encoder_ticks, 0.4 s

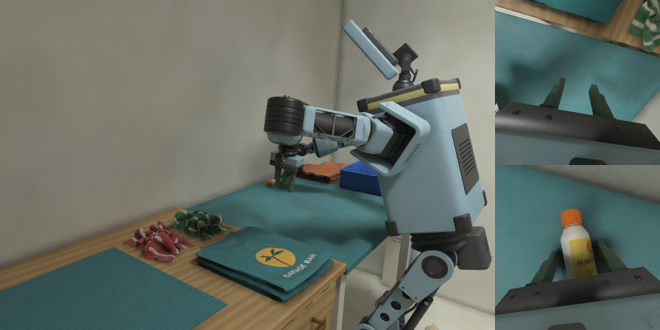R joints 89 23 -88 43 -91 45 -15, 708 -227 819, 40 25 -88, 53 -85 0, 73. L joints 135 62 -123 133 88 -70 -21, 375 261 984, 11 -5 -99, 99 1 11, 46. Torso joints 465. Base. Camera -336 1374 1381, 60 -76 -24, -78 -62 2
3064,2312,1045,2541,1011,2564,1879,73,3585,2754,654,3562,3047,1249,1813,46,465,0,0,2048

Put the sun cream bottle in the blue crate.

3064,2312,1045,2540,1011,2563,1879,63,3585,2754,654,3562,3047,1249,1812,46,465,0,0,2048
